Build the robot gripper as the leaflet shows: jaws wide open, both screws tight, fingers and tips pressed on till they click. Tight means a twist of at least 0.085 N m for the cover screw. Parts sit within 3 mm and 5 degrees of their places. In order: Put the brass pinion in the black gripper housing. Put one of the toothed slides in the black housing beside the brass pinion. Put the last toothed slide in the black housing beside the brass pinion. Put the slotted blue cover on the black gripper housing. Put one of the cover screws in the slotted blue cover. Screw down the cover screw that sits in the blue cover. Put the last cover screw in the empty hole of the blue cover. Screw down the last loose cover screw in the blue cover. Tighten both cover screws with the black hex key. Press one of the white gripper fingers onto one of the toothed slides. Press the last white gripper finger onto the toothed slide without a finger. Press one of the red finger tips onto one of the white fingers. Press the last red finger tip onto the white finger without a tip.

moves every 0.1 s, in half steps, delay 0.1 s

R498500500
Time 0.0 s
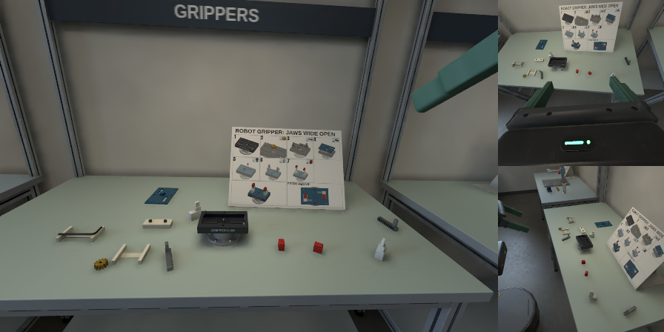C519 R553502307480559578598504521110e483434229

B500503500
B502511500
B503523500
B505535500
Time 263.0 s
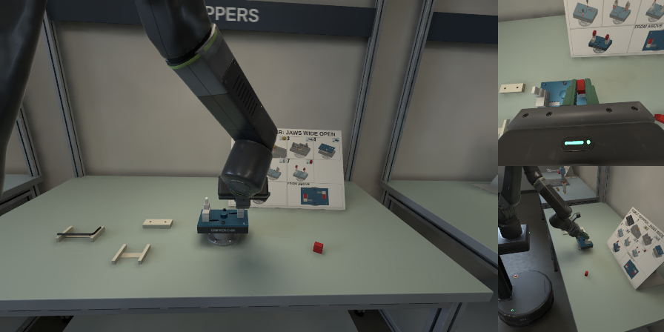C519 R496570389495564577600500506015e466450310

hold
R498498499
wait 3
R498500500500500500514
R498500500500500500512
hold
hold
R500498498
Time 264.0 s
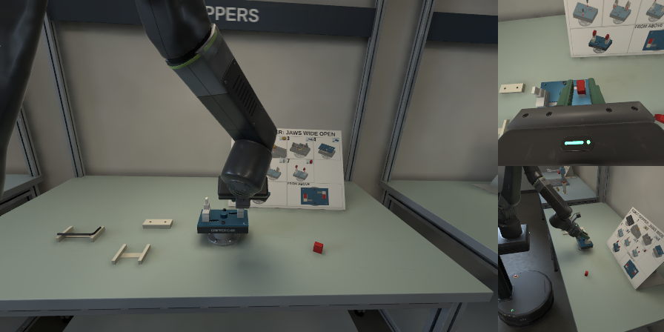C519 R496570389495564577600500506029e466450310

hold
R498492499500500500505
R497480497
R497470497500500498514
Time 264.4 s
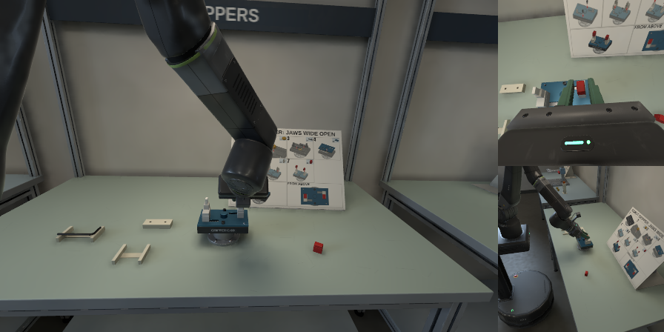C519 R496569389495564577600501506027e466450309

R499472494
R499480494
R499488496
R498494499
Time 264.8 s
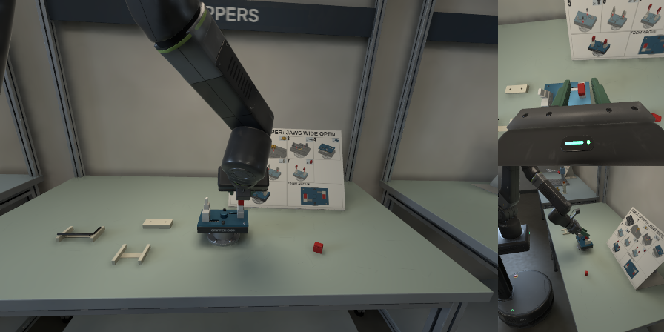C519 R496564388496564577600500506041e462447306

hold
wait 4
R505486495500504500500
R516474492500510500503
R543474481500518500500
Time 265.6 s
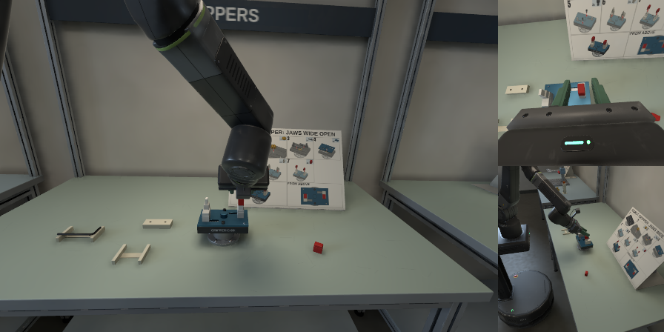C519 R496563388496564577600500505041e461447305

R571482470500524500506
R587498461500526500500
R592512462502526500500
R592524464500526500500
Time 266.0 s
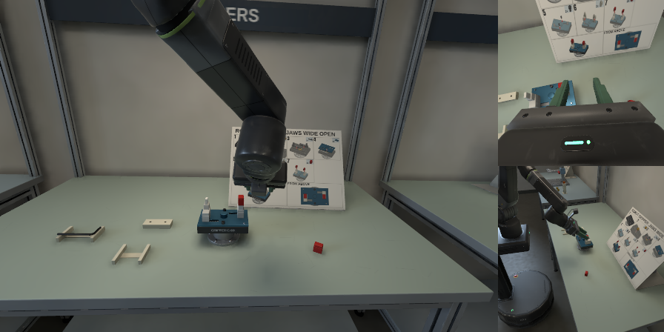C519 R510560382509564576599500489047e463446301

R588532465500524500503
R582540467500524498500
R581548469500522498500
R572558473500520500500
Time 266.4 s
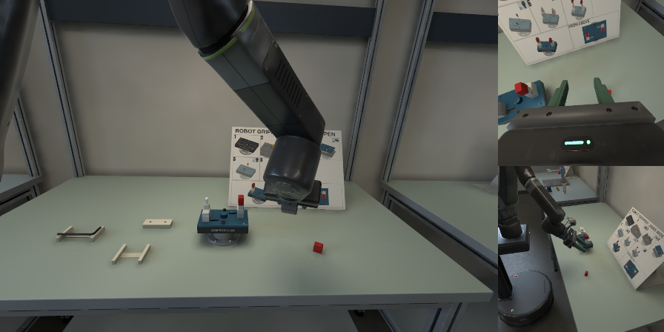C519 R531567375523564573595500470050e474451302

R565564479500520500500
R547562488500518498500
R530556495500512498500
R514538498500508500500
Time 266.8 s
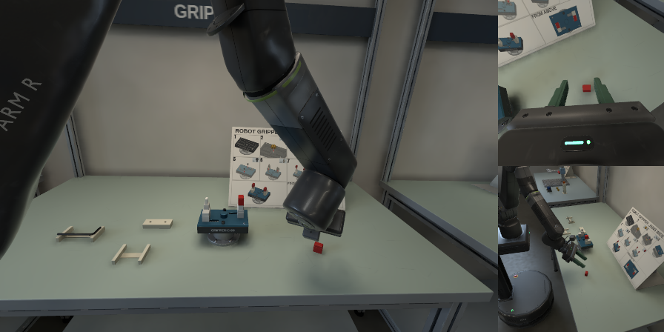C519 R545581371533564569590500457050e487460305

R506522500
R498510500
R498504499
hold
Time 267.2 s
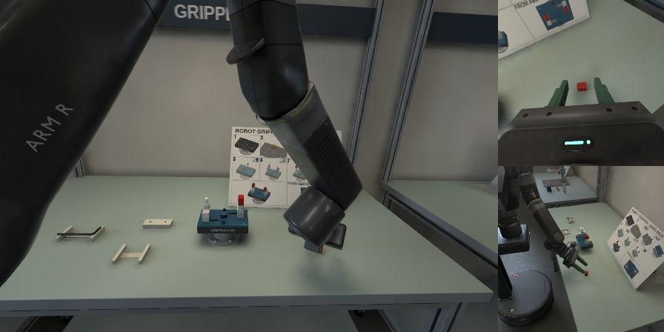C519 R547587371535564568589500454050e492464307

hold
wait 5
R502508508500500500494
R506518515502498500490
R505530513
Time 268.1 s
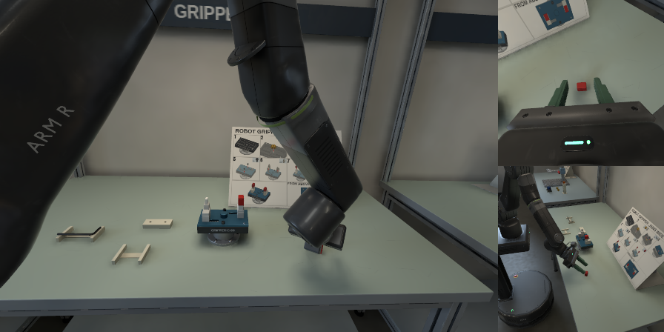C519 R548588372535564568589500454050e493465308

R503534505
R500528502
R498516500
R498506499
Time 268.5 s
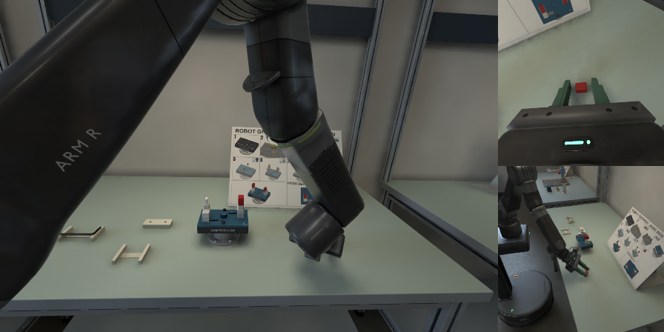C519 R549595374535564569589501454040e497471310

hold
R498498499
hold
R498498499500500498461
hold
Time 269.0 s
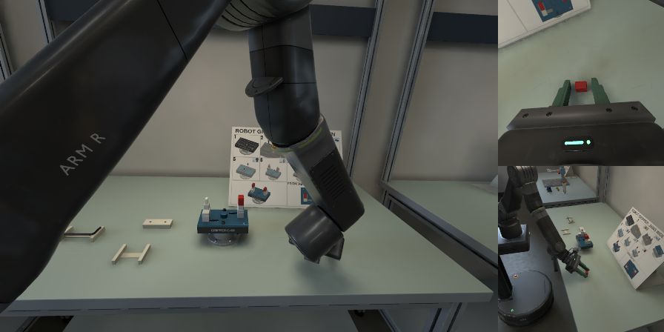C519 R549596374535564569589501454040e498472310

hold
hold
hold
hold
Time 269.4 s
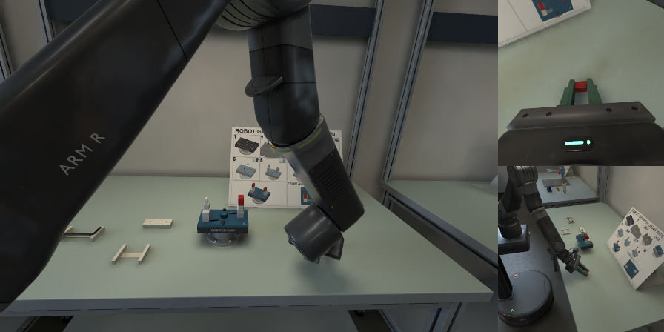C519 R549596374535564569589500454022e498472310

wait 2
R498488499
R493472496500502500500
R479446483498510500500
R462426473496520501500
R446418473496526501500
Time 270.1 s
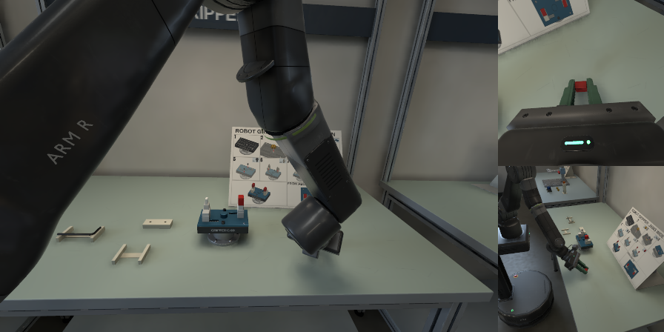C519 R547590373537564567587500451022e493466308

R437422479497526503500
R429432487497526503500
R426442492497524503500
R436466494497516503500
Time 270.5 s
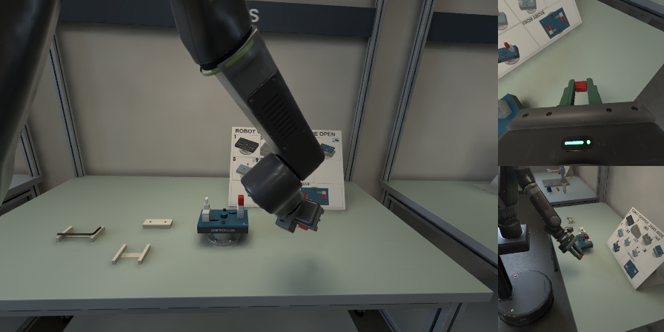C519 R534573368549566557576500435022e474451302

R462482497498510500500e450482507
R482484503502508500500e461490510
R483482506501508498500
R480486501500506498500
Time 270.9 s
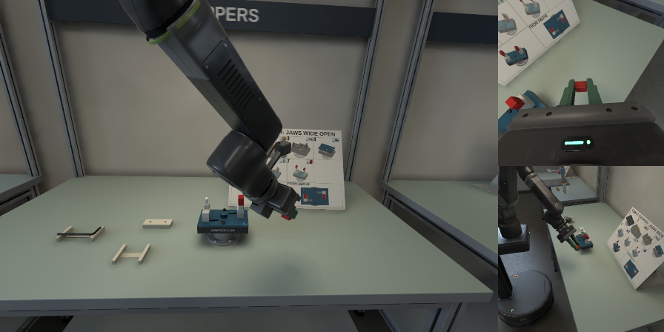C519 R525567367553567551570500428022e462445301

R477486500500506500500
R477488500500506500500
R477488500500504500500
R463482501500508502500
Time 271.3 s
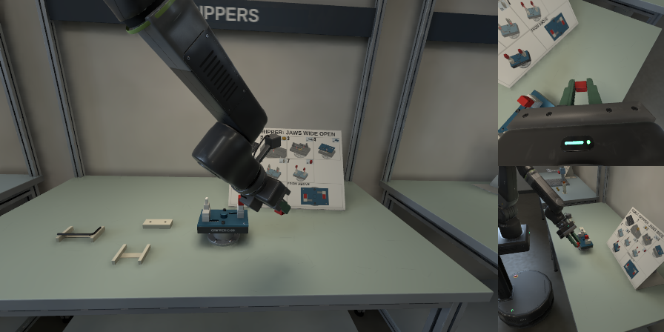C519 R520564368556567548566499425022e458444300

R434470507500516502500
R410466513500522500500
R401468517502524500500
R402474521502524501500
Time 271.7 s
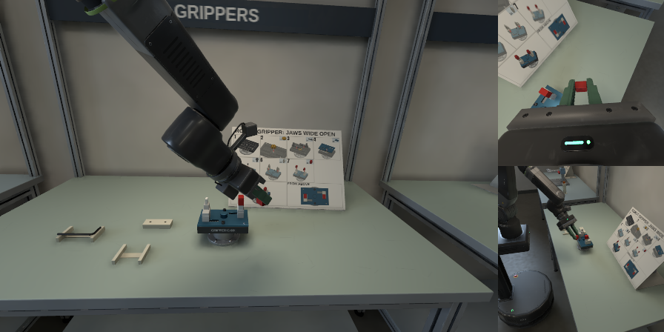C519 R507559369561567542557500418022e448440297

R403480525502526501500
R407488530502528500500
R414500536501532498500
R427512539501534496500
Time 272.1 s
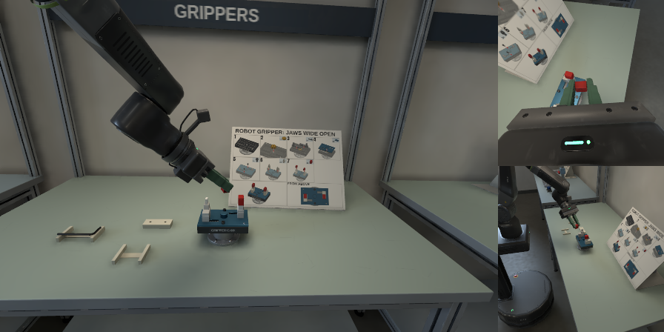C519 R486554374568567530539502408022e438440300

R448524540499536496500
R470532537499534496500
R493538531499528496500
R505532519499518496500
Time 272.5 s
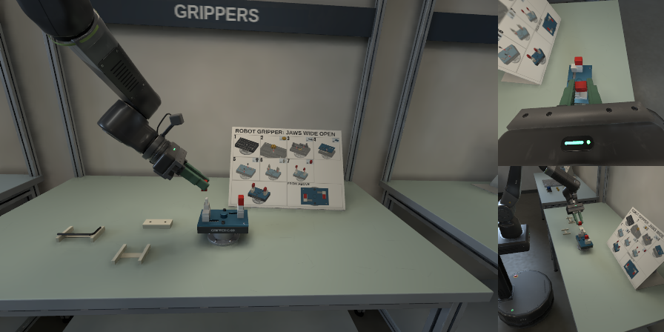C519 R474559382576565511514501401022e433447317

R506522507500508498500
R502510500
R500504498
hold
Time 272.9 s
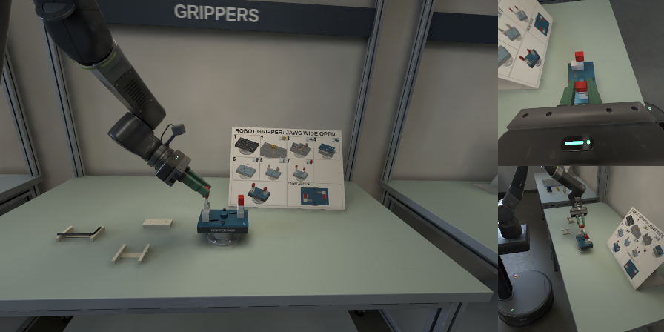C519 R474564385577563504505500400022e433452326

hold
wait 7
R501500498500502500500
hold
R501502498
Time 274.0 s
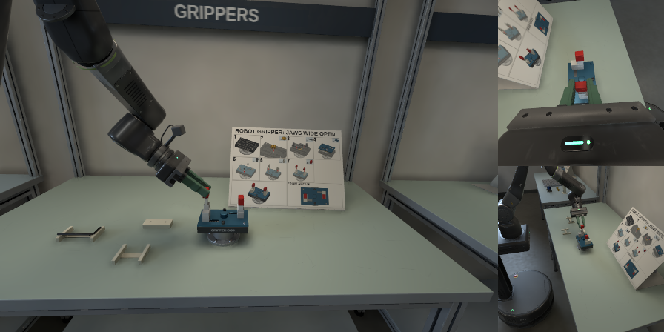C519 R474565385577563504505500400022e433452326

R500504498
R500506498
R500508498
R500508498
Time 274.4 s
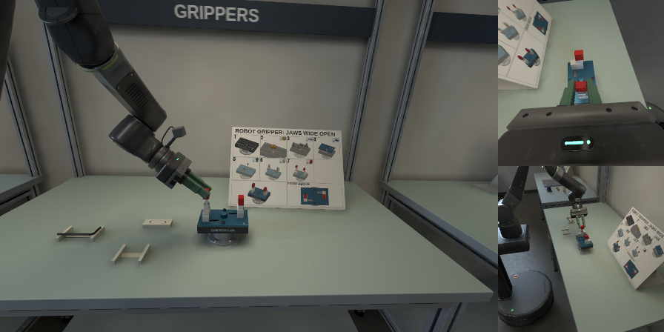C519 R474566385577563503504500400022e433453327

R500508498
R500510498
R500510498
R501512498
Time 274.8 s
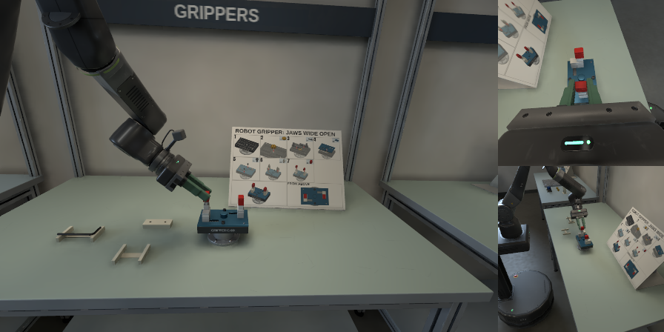C519 R474568385577563504505500400022e433454328

R501512496
R501512496
R501514496
R499514496
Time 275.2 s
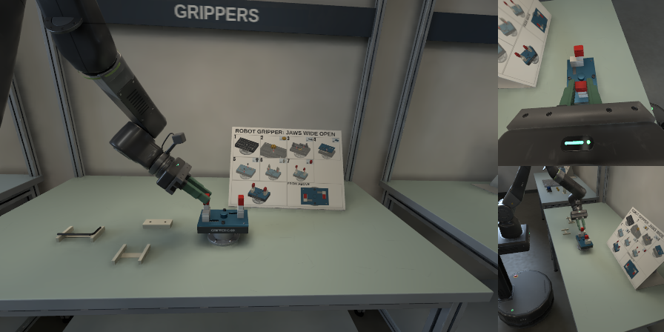C519 R474570386578563504505500400022e433455330

R501514496
R500500498500500500500
R501500498499500502500
R501500498
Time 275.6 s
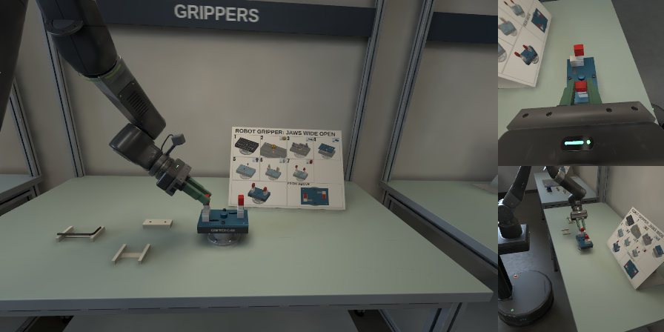C519 R474570386578562504505500400022e433455330

hold
hold
hold
R501500496500500502515
R501500496500500502512
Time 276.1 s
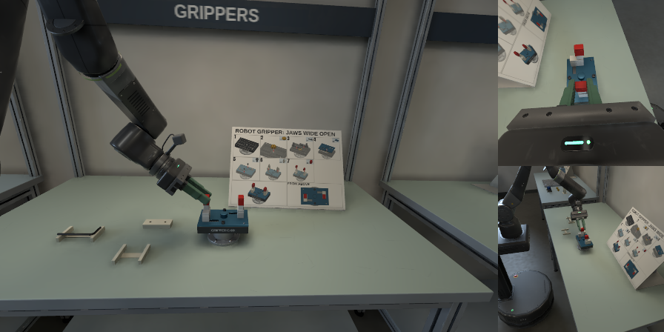C519 R474570386577563504505500400022e433455330

hold
hold
hold
R500498498
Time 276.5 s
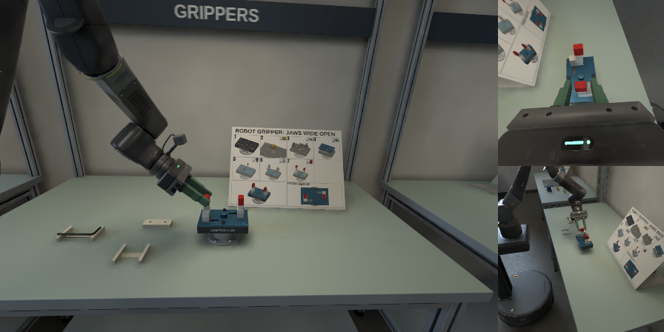C519 R475570385577564504505500400034e433455330

R500496498
R496486499
R493472498500500500503
R487458497
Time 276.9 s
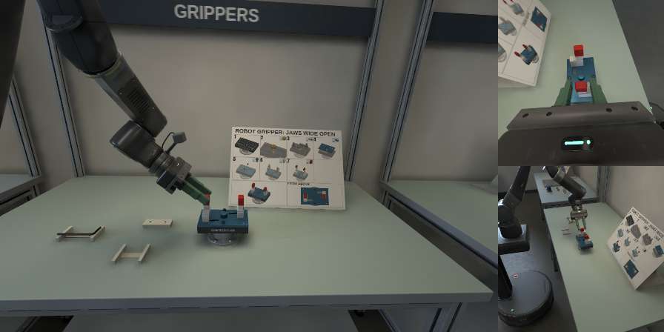C519 R474568385577564504505500400034e433454329

R483448496500500500506
R479444497
R479444499500500500504
R481448499
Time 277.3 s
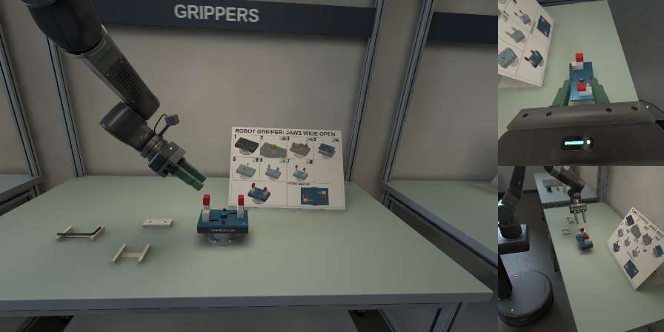C519 R470557385577564504505500400044e432449322

R483454498500500500504
R487466497
R493480498
R498488499
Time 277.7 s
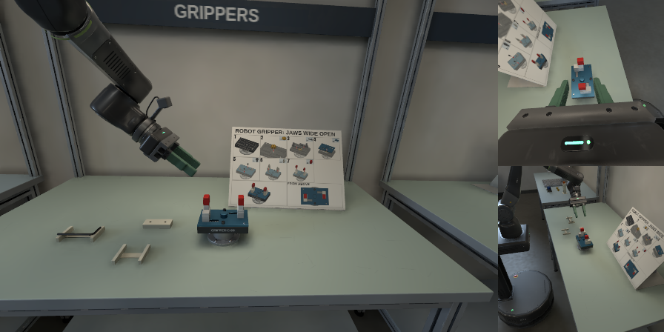C519 R467549385577564504505500400048e430446315

hold
R500498498
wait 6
R501498496
hold
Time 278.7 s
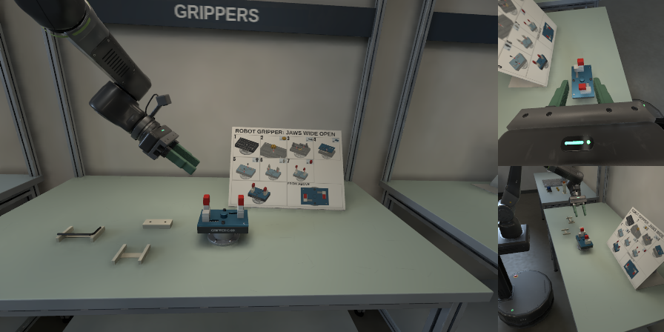C519 R467548385577564504505500400048e430446315

hold
hold
hold
hold
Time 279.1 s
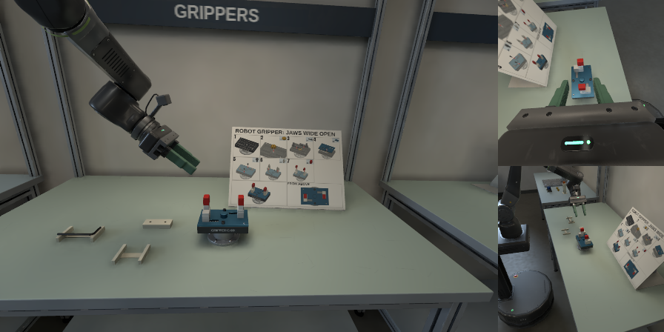C519 R467548385577564504505500400048e430445314

hold
hold
hold
hold
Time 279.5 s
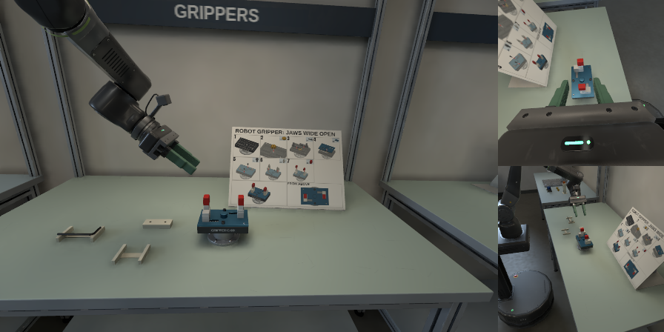C519 R467548385577564504505500400048e430445314

done
